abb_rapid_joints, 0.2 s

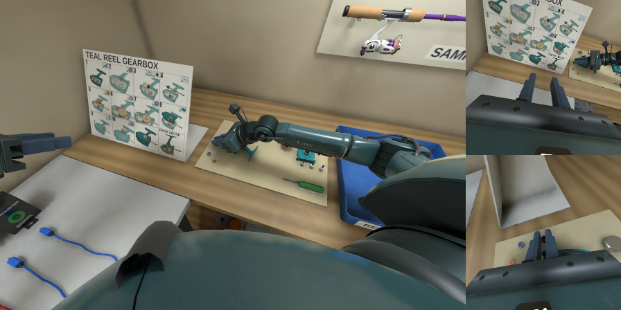R joints 45 49 -62 101 -122 32 3, 554 -131 31, 59 57 -57, 70 -72 0, 10. L joints 27 54 -6 134 -112 76 13, 448 208 242, 67 -48 -57, -58 -81 0, 30. Torso joints 349. Base. Head -20 49. Camera 103 -27 475, 62 -23 -75, -35 -94 0
T_ROB_R: MoveAbsJ [44.8,48.8,-62.4,100.7,-121.5,31.7,2.8], vmax, fine, tool0;
T_ROB_R: g_MoveTo 9.6;
T_ROB_L: MoveAbsJ [27.3,54.1,-5.6,134.4,-111.6,76.2,13.1], vmax, fine, tool0;
T_ROB_L: g_MoveTo 30.3;
Set_torso [349.3];
Set_base [0.0,0.0,0.0];
Set_head [-20.3,48.6];

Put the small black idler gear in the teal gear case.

T_ROB_R: MoveAbsJ [44.8,48.8,-62.3,100.8,-121.7,31.7,3.0], vmax, fine, tool0;
T_ROB_R: g_MoveTo 6.6;
Set_base [-0.3,0.0,0.0];
